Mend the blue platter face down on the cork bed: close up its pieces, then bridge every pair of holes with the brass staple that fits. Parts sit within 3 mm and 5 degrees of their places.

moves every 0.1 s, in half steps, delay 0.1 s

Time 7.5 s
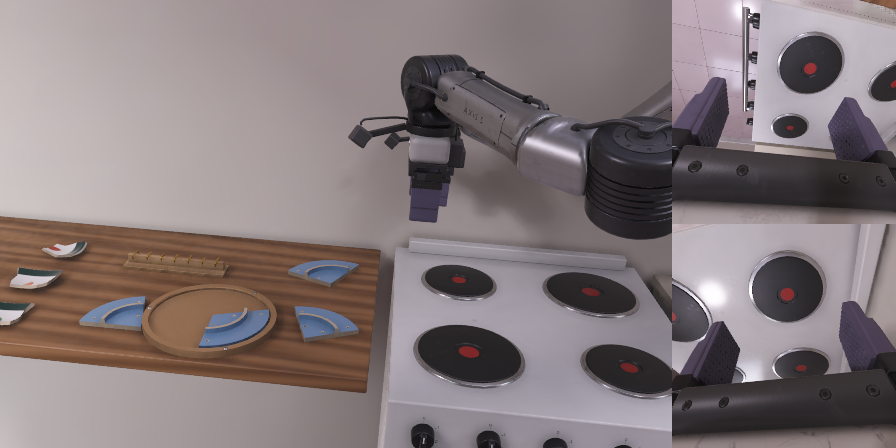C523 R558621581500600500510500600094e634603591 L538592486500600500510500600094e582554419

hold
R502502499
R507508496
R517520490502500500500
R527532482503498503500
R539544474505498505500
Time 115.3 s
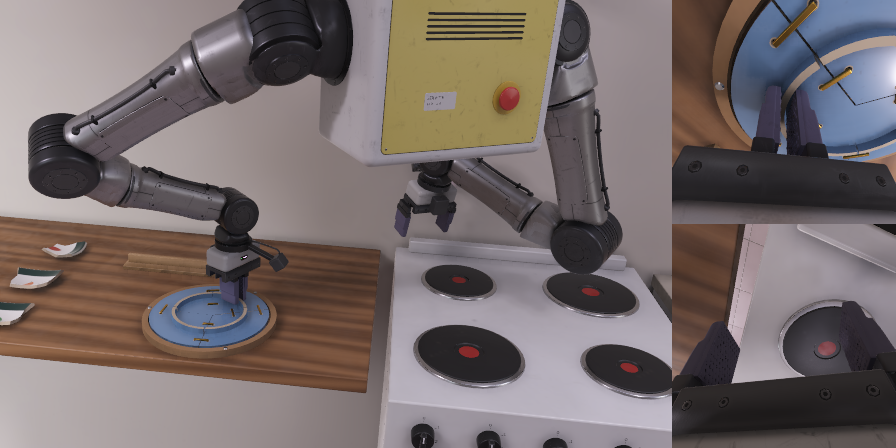C523 R554646594489598518591503542094e621623537 L460666545500600500441500419010e403583499

L498500500500502500512
hold
hold
hold
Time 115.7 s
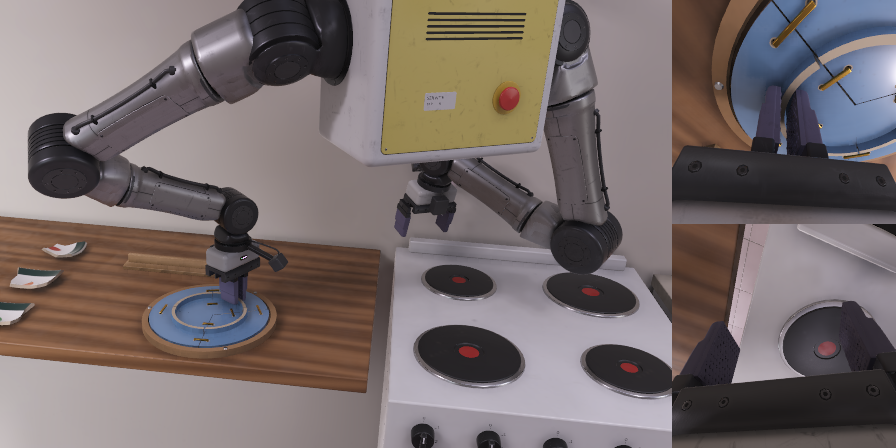C523 R554646594489598518591503542094e621623537 L459666545500600500440500420010e402583499

hold
hold
L500498500
L500486500
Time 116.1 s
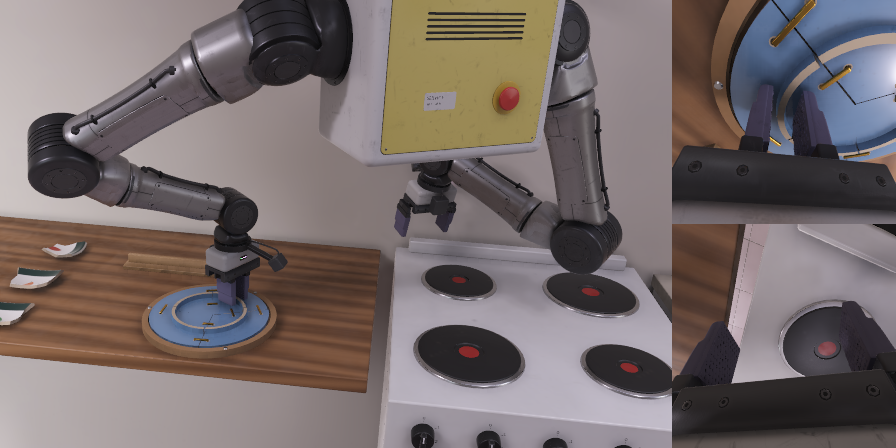C523 R554646594489598518591503542094e621623537 L459666545500600500440500420022e402583499

L500468500
L497438503
L490410508500500500540
L474392516500500500540
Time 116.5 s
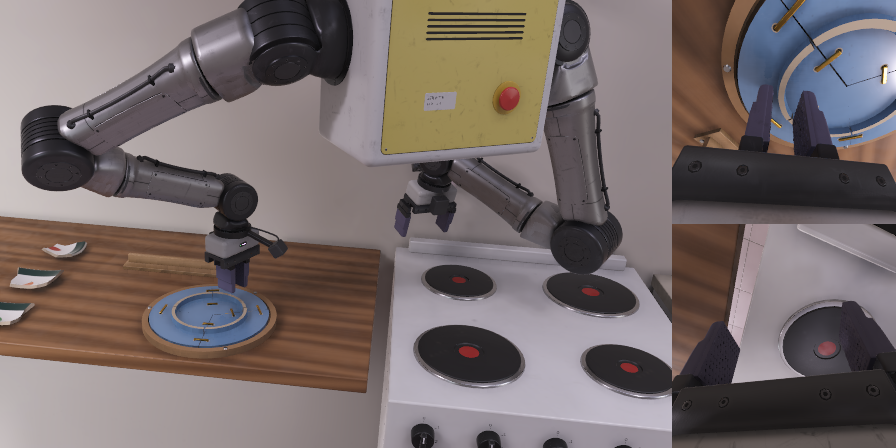C523 R554646594489598518591503542094e621623537 L459657545500600500440500420022e401580499

L456388523500500500540e468426488
L441404532500500500540
L436426536500500500540
L448456531500500500540
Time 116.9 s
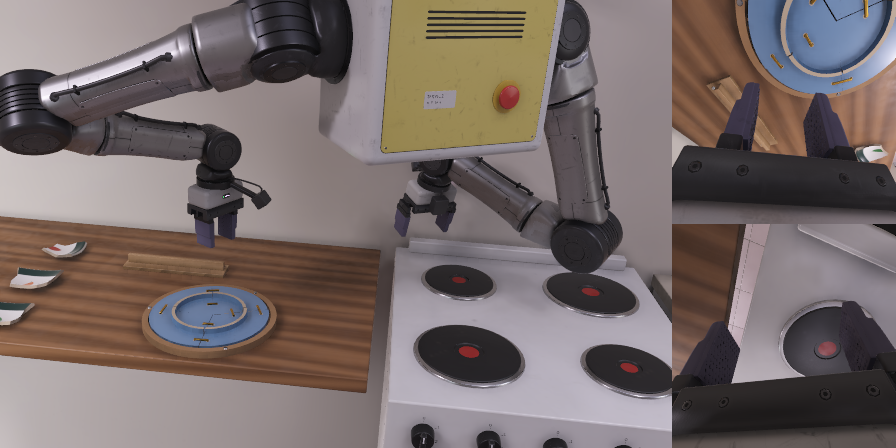C523 R554646594489598518591503542094e621622537 L449636550499600500440500420048e394566496

L462476520500500500540
L481492510500498500532
hold
L502500500500500500500
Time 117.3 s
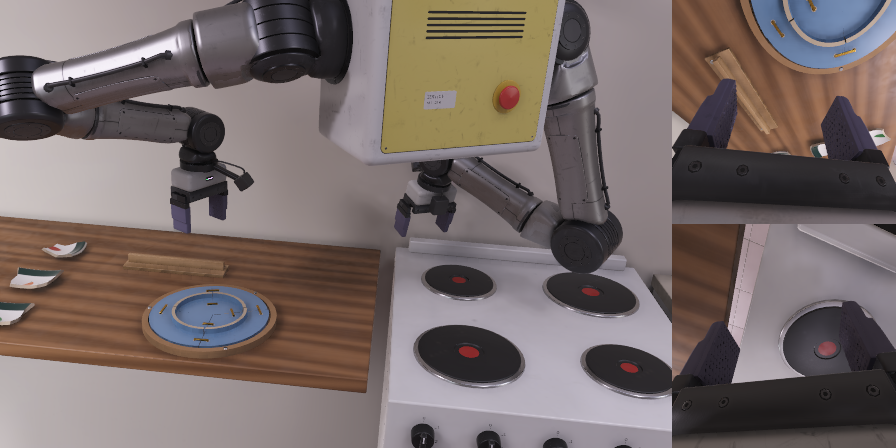C523 R554646594489598518591503542094e621622537 L442631554500600500441500419084e393561494

hold
L500500500
hold
hold
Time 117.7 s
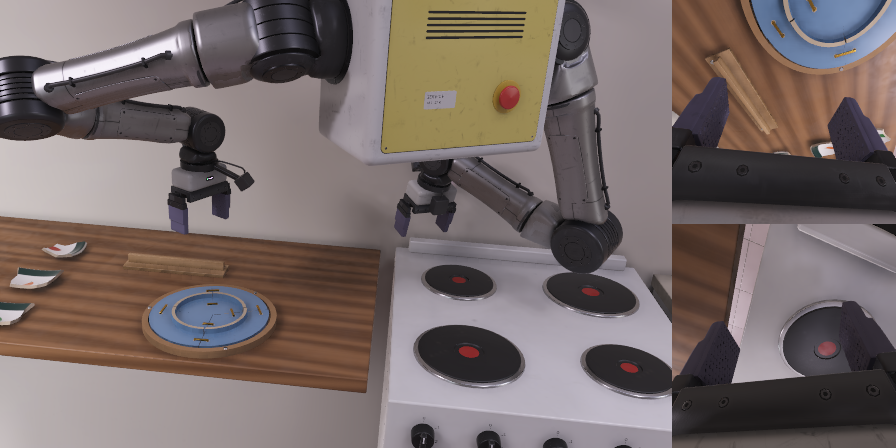C523 R554646594489598518591503542094e621622537 L443631554500600500440500420094e393561494

hold
hold
hold
hold
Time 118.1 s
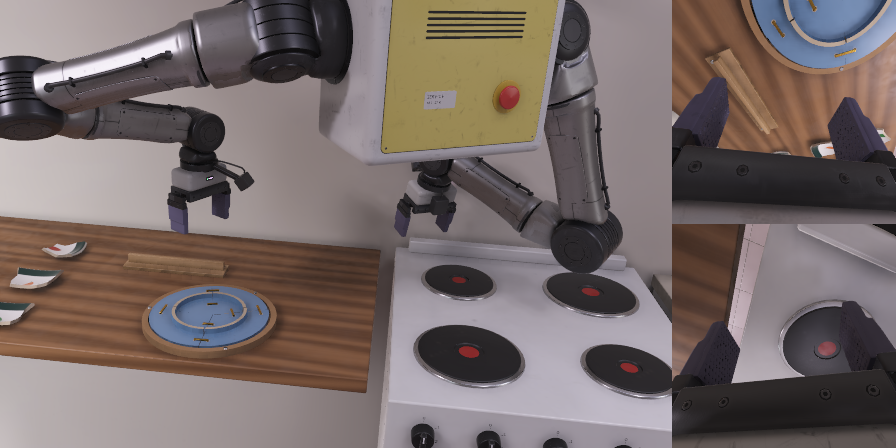C523 R554646594489598518591503542094e621622537 L443631554500600500441500420094e393561494

hold
hold
hold
hold
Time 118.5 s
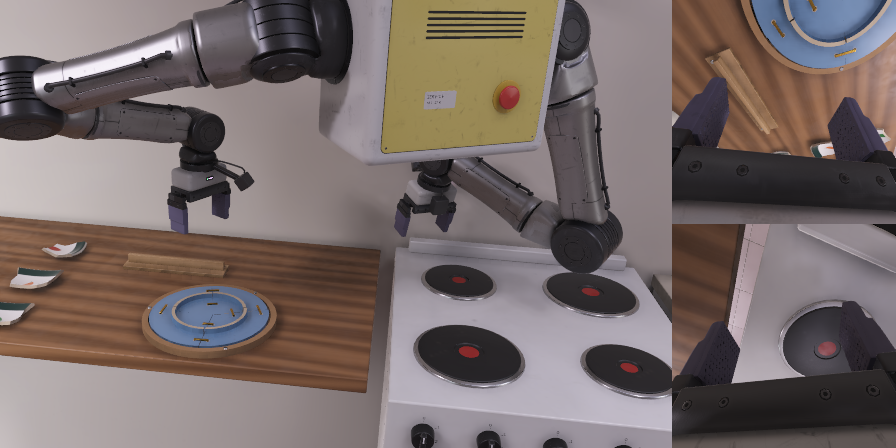C523 R554646594489598518591503542094e621622537 L443631554500600500441500420094e393561494

done
